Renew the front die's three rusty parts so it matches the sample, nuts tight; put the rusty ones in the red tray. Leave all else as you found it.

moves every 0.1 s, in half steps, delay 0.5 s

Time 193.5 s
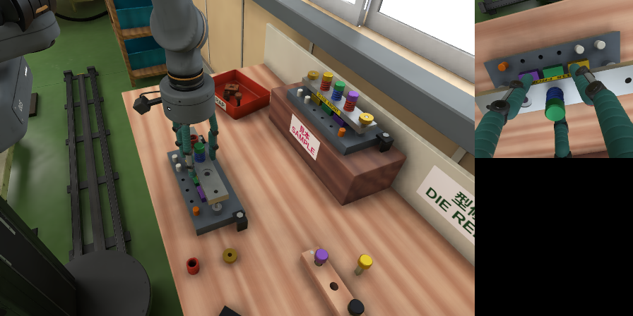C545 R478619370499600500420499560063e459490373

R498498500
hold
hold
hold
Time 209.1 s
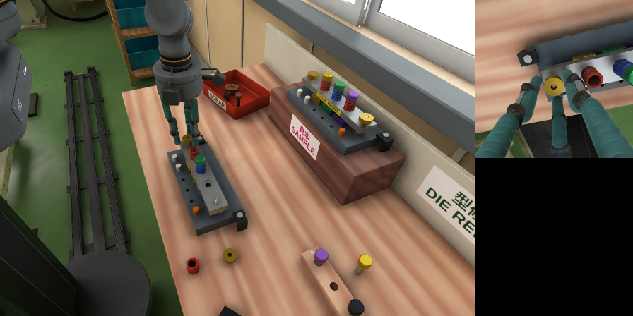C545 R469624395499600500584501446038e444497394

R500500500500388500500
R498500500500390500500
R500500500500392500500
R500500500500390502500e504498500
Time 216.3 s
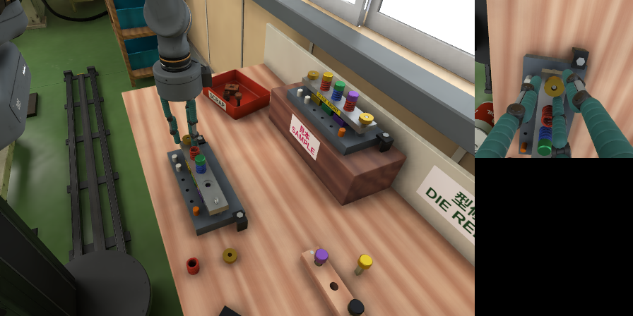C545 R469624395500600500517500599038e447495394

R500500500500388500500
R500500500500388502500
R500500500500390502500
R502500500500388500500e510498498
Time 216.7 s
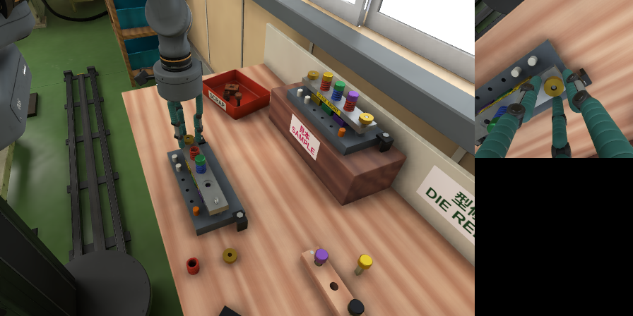C545 R469624395500600500438500578038e450494394

R500500500500388500500
R500500500500388500500
R500500500500398500500
R500502500500414500484
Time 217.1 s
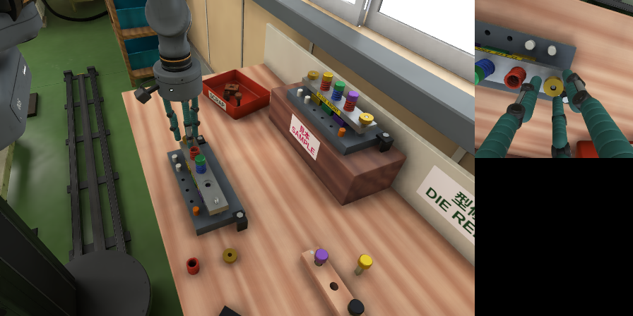C545 R469624395500600500400500506038e453493393

R500500500500446500500
R500500500500478500500
hold
R500500502500508500500
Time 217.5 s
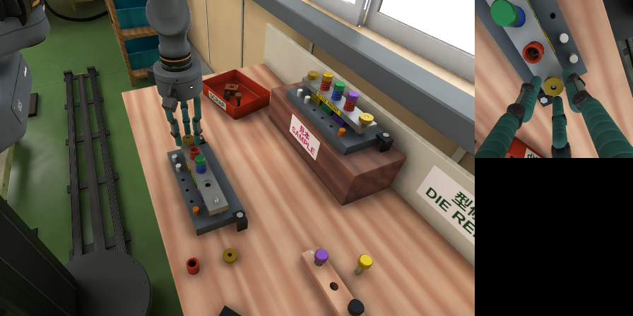C545 R469624395500600500428500431038e456492393

R500500502500540500500e488502504
R500500502500574500500
R500500502500598500500
R500500502500610500500
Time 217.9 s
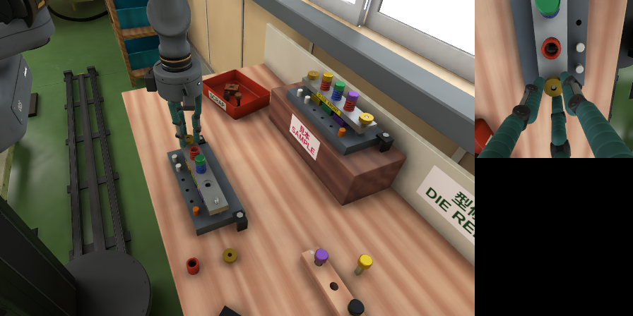C545 R469624395500600500455500411028e459492393

R500500502500614500500
R500500502500616498500e476506504
R500500502500616498500
R500500502500614498500
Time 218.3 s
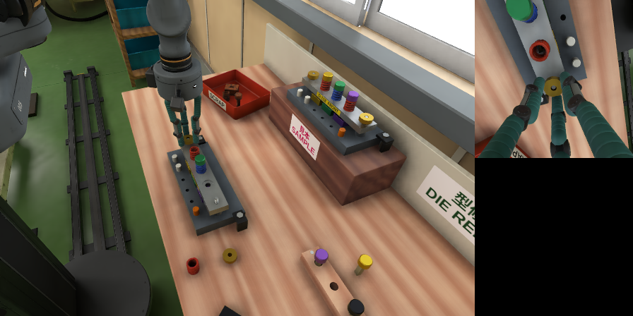C545 R469624395500600499426499433028e457492393

R500500500502612500500
R500500500502612500500
R500500500500614498500
R500500500500614498500
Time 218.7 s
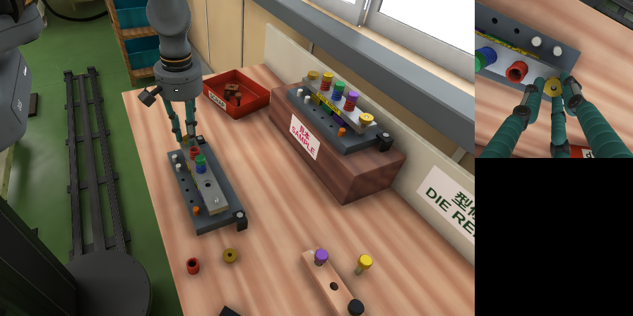C545 R469624395500600499400500510028e453493394

R500500500500612500500
R500500500500612500500
R500500500500614498500
R500500500500614498500
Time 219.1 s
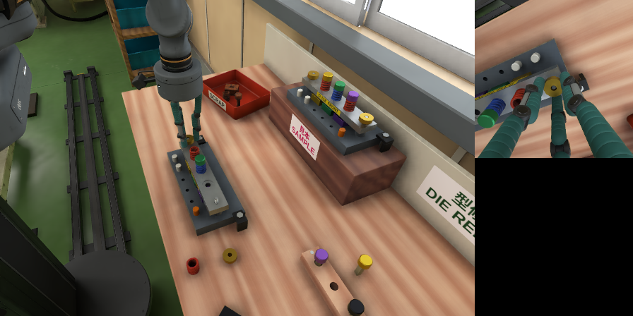C545 R469624395500600500450500586028e450494394

R500500500500614500500
R500500498500612500500e482508500
R498500500500612498500
R498500500500614498500
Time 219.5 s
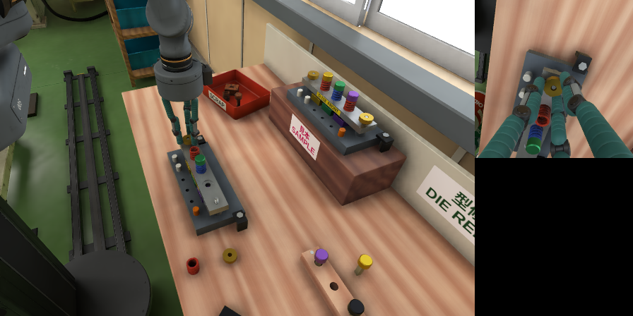C545 R469624395499600500520501598028e449495394

R498500500500612500500
R498500500500612500500
R498500500500614500500
R498500500500612500500
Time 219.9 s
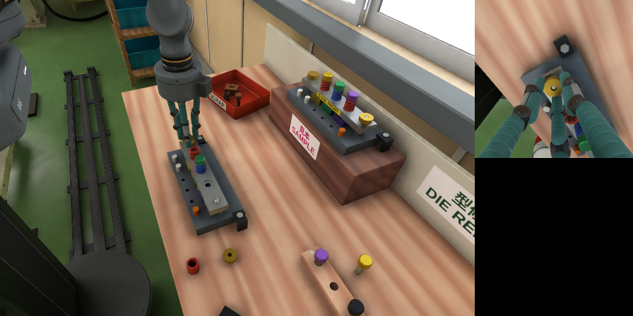C545 R469624395499600500586501550028e446496394

R498500500500604500500
R498500500500588500500
R498500500500554500500
hold
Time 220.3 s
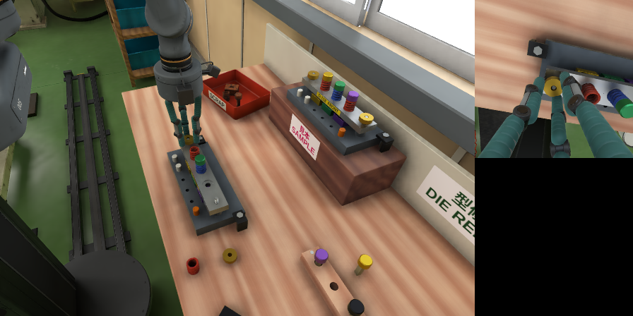C545 R470624395500600499592500460028e444497394

hold
hold
R498500502500498500510
R498500500500490500500
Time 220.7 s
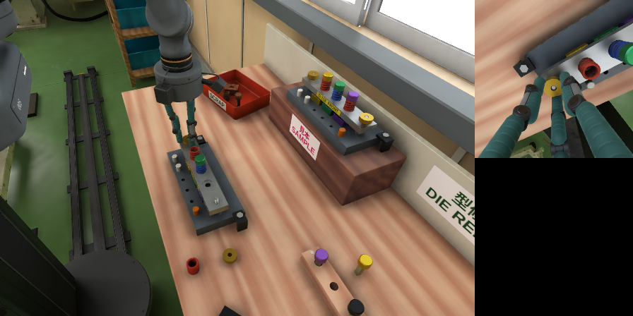C545 R470624395500600499554500416028e443498394

R498500500500462500500
R502500500500430500500
R502500500500406500500
R502500500500394500500
R500500500500390500500e500498500
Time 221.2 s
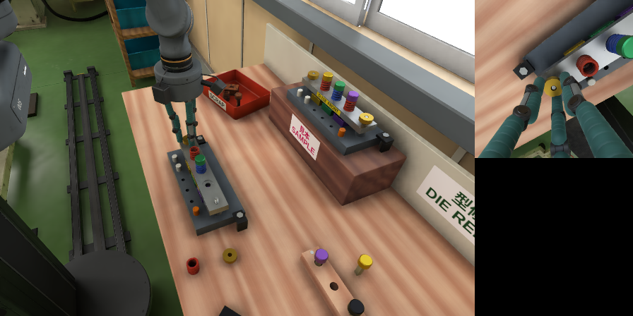C545 R470624395500600499550500414028e443498394

R500500500500386500500
R500500500500386500500
R502500500500386502500
R502500500500388502500
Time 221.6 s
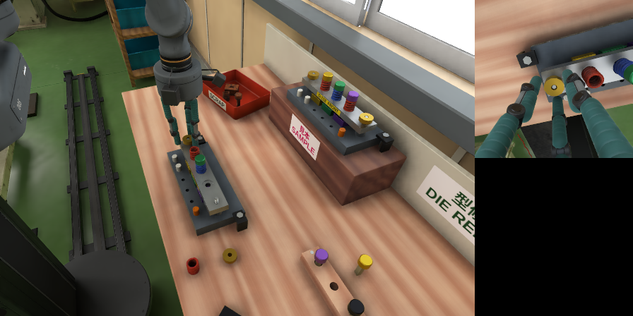C545 R469624395500600499584500445038e444497394

R500500500500390500500
R498500500500388500500
R500500500500386500500
R500500500500386502500e510496498
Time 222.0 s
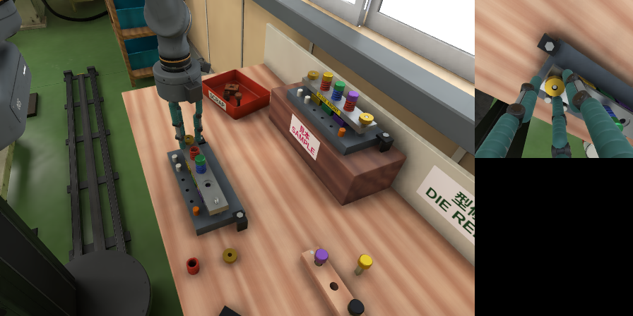C545 R469624395500600499594500535038e446496394

R500500500500388502500
R500500500500386502500
R500500500500388500500
R500500500500388500500e506498500
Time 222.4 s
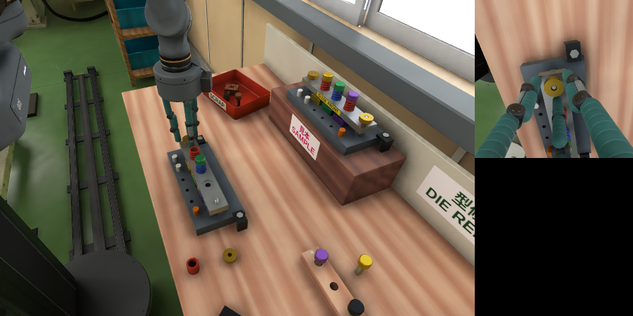C545 R469624395500600499537501593038e448495394

R500500500500388500500
R500500500500386500500
R500500500500386502500
R502500500500386502500
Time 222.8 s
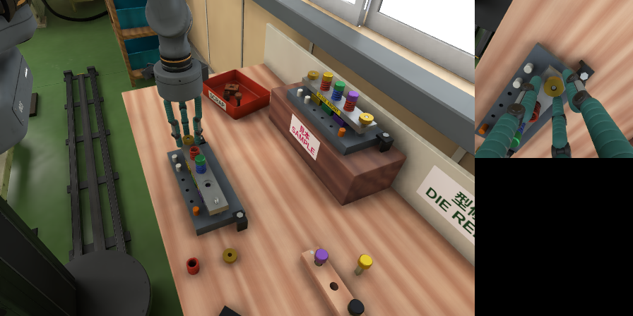C545 R469624395500600499465500594038e450495394

R500500500500388500500
R498500500500388500500
R500500500500390500500e510498500
R502500500500400500500
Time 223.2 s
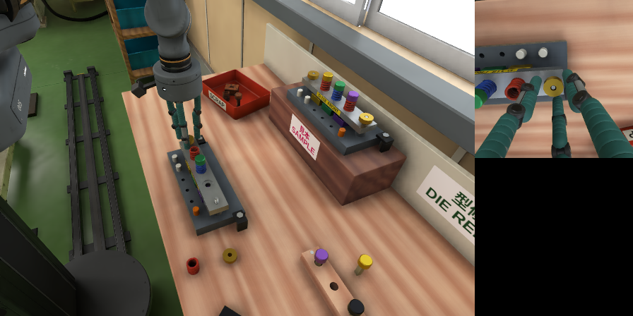C545 R469624395500600500407500537038e452494393

R500500500500416500484
R498500500500446500500
R500500500500474500500
R498500500500494500500
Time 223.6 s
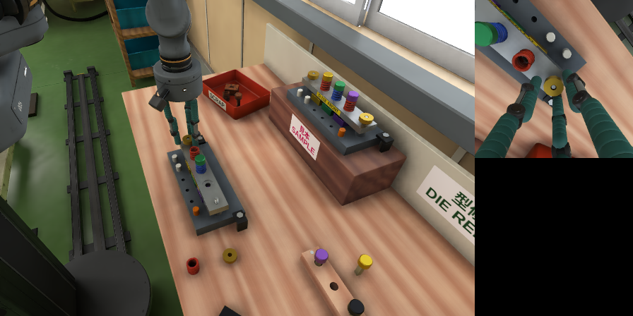C545 R469624395500600500410500456038e456493393

R500500500500508500500
R500500500500540500500
R500500500500574500500e486504502
R500500500500598500500
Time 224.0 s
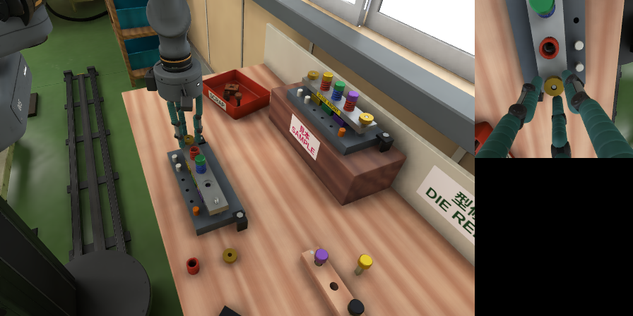C545 R469624395500600500453500412029e458492393

R500500500500608500500
R500500500500612500500
R500500500500612500500e480506502
R500500500500614500500
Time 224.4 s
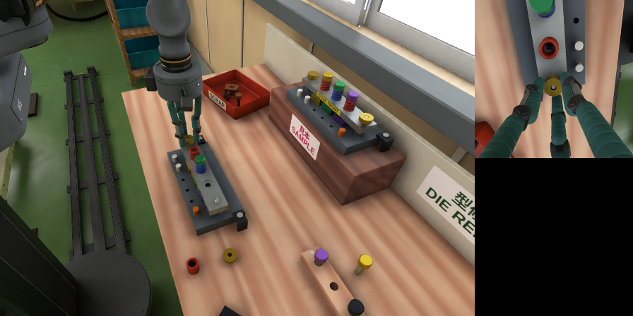C545 R469624395500600500445500417028e458492393

R500500500500612500500
R500500500500612498500
R500500500500612498500
R500500500500612500500
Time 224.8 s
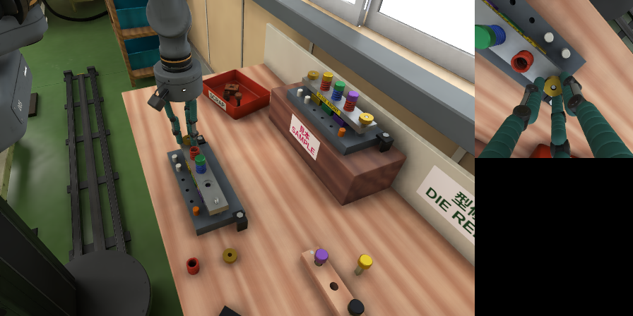C545 R469624395500600500402499478028e455493393

R500500500500614500500
R498500500500612498500
R498500500500614498500
R498500500500614500500
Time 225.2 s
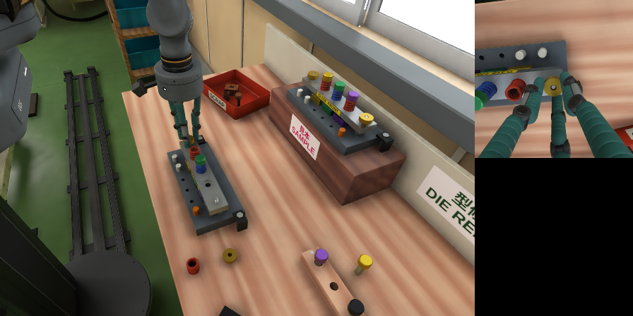C545 R469624395500600499425500566028e451494394

R498500500500612500500
R498500500500612500500
R498500500500614498500
R498500500500614498500
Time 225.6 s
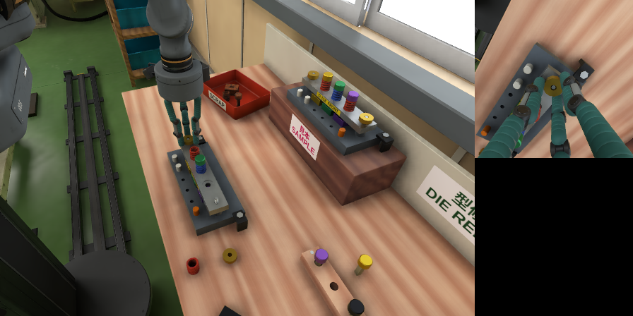C545 R469624395500600499489501599028e449495394

R498500500500612500500
R498500500500614500500
R498500500500614500500
R498500502500612500500e486506502
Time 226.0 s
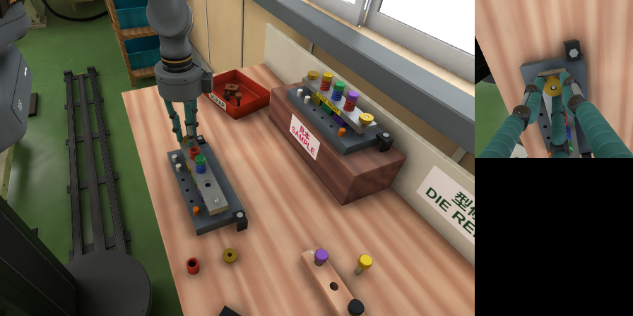C545 R470624395499600499566501575028e447496394

R498500502500610498500
R500500502500604498500
R500500502500590500500
R500500502502554500500
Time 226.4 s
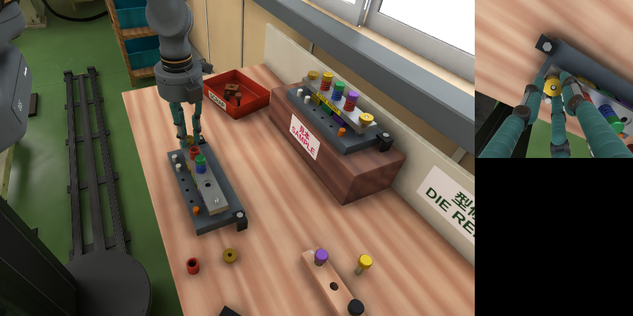C545 R469624395500600499600500500028e445497394

R500500502502520500500
hold
hold
R500500502500498500510
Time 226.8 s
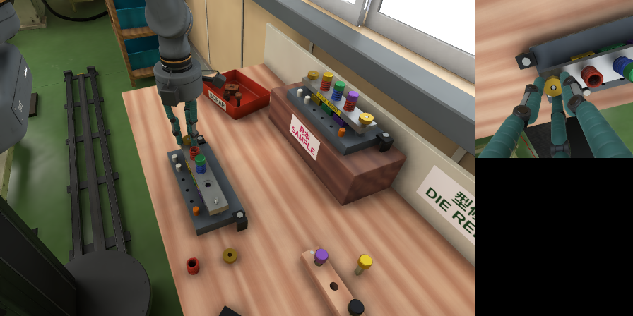C545 R469624395500600499570500428028e443498394

R500500502500490500500
R500500502500460500500
R502500498500430500500
R502500498500406500500
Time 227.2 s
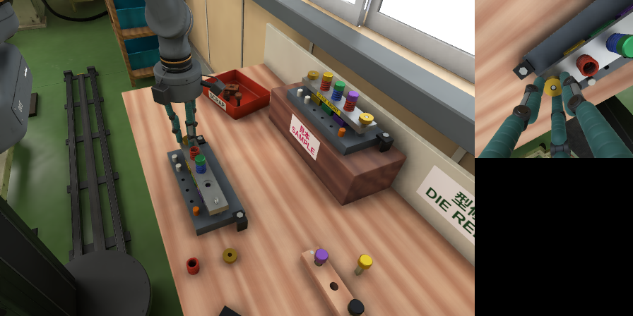C545 R469624395500600500550500413028e443498394

R500500500500394500500
R500500500500390500500
R498500500500388500500e502500500
R500500500500388500500
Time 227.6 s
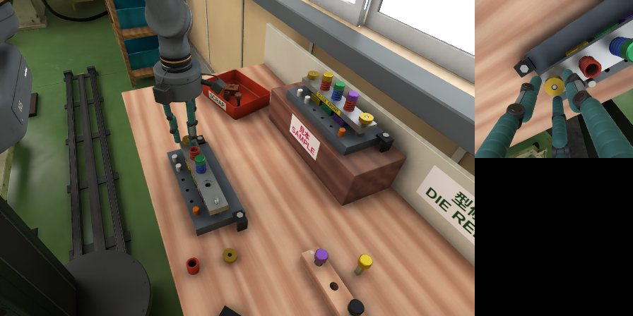C545 R469624395500600500561500420038e443498394

R500500500500386500500
R500502500500386502500
R500500500500388502500
R500500500500388500500
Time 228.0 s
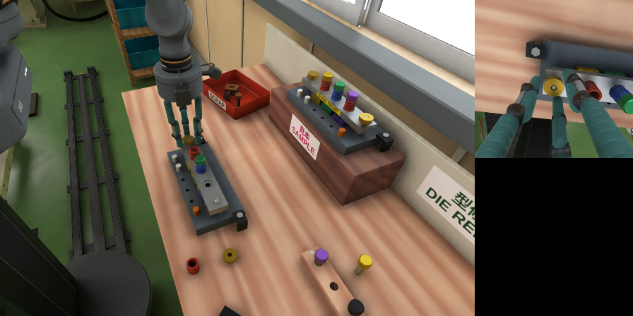C545 R469624395500600500599500483038e445497394

R500500500500388500500
R500500500500388500500
R502500500500386500500
R500500500500388500500
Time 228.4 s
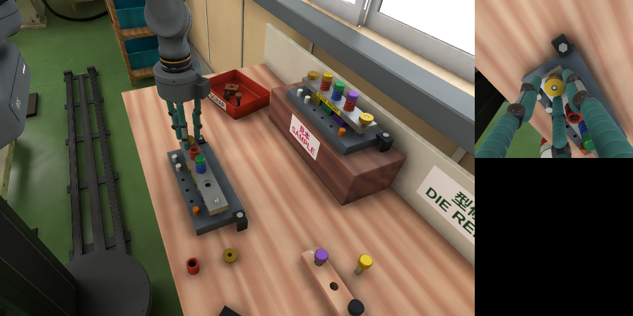C545 R469624395500600500578500562038e446496394

R498500500500388502500
R500500500500388502500e508496498
R502500500500388500500
R500500500500388500500
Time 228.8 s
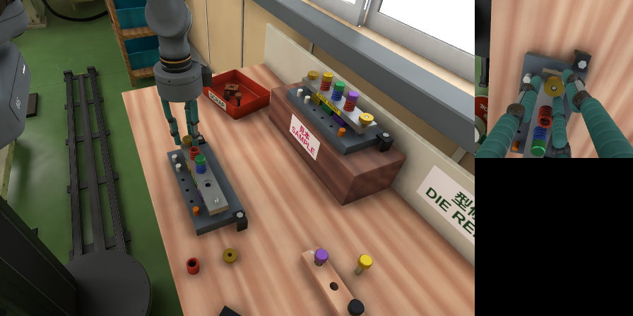C545 R469624395500600500507500600038e449495394

R500500500500388500500
R500500500500388500500
R500500500500388500500
R500500500500388500500
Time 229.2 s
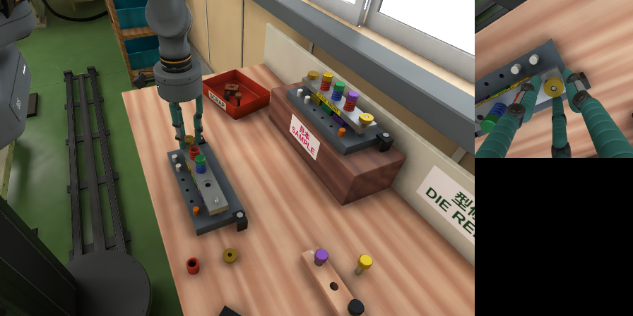C545 R469624395500600500430500572038e451494394

R500500500498390502500
R500500500498400500500e512498502
R498500500500414500481e510498500
R500500500500446500500
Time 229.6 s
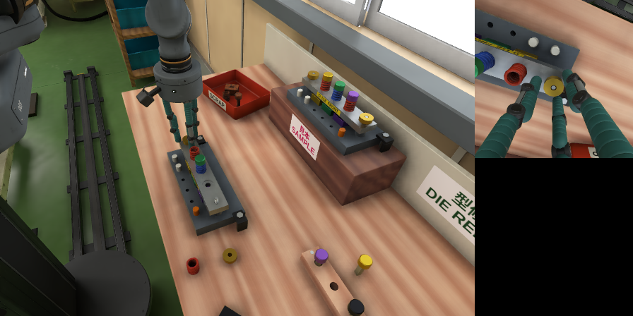C545 R469624395500600500400500496038e454493393

R500500500500474500500
R500502500500494500500
R500500500500508500500
R500500500500540500500
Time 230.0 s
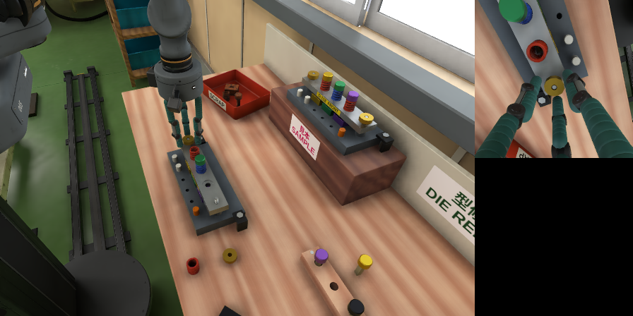C545 R469624395500600499433499425038e457493393

R500500500500574500500
R500500500500598500500
R500500500502608500500
R500500500502612500500
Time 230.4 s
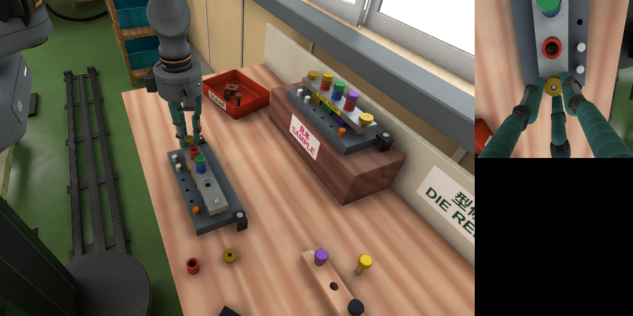C545 R469624395500600500455500411028e458492393

R498500500500612500500e484506502
R498500500500614500500
R498500500500614500500
R498500500500614500500
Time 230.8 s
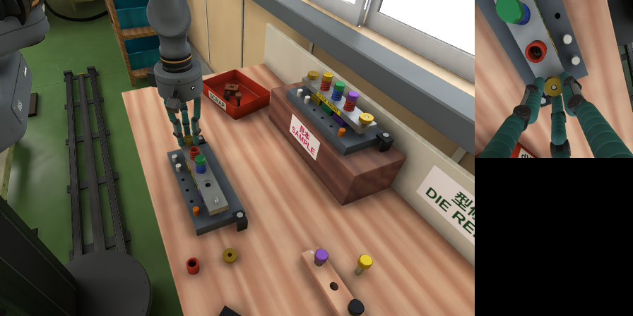C545 R469624395500600499419500441027e456493393

R498500500500612500500
R498500500500614500500
R498500500500612500500
R498500500500612498500
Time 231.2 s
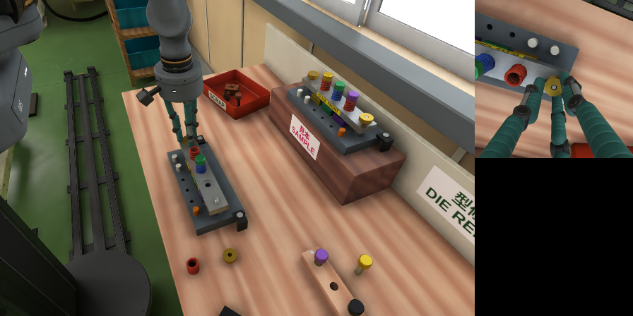C545 R470624395500600500402500520027e453494393

R498500502500614498500
R498500502500614500500
R500500502500612500500
R500500502500612498500e486506502
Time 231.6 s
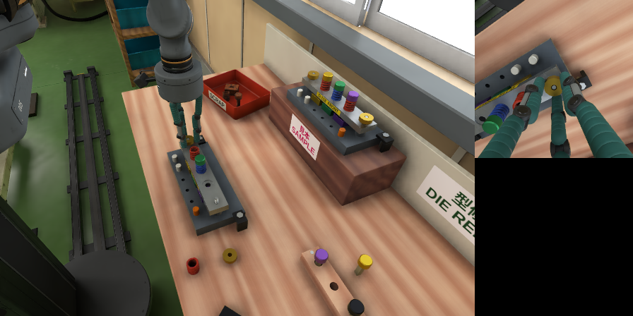C545 R469624395499600500450500587027e451495394

R500500502500612498500
R500500502500614498500
R500500502500614498500
R500500500500614498500
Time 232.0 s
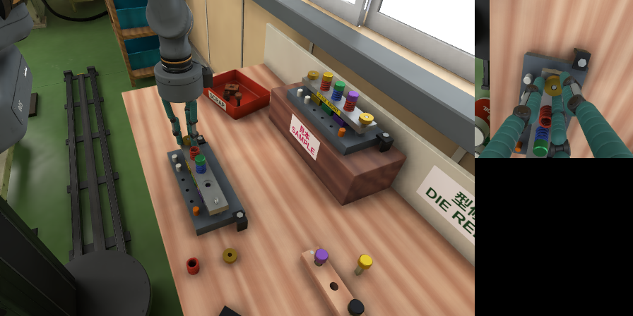C545 R469624395499600500531501595027e448496394

R500500500500612500500
R500500500500614500500
R500500500500614500500
R500502500500610500500
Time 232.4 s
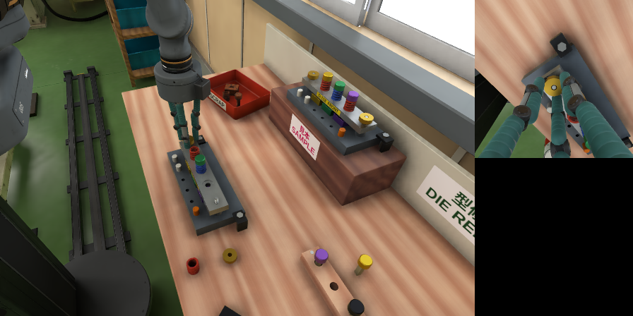C545 R469624395499600500591501542027e446497394

R500502500500598500500
R498500498500562500500
R498500500502530500500e492504498
hold
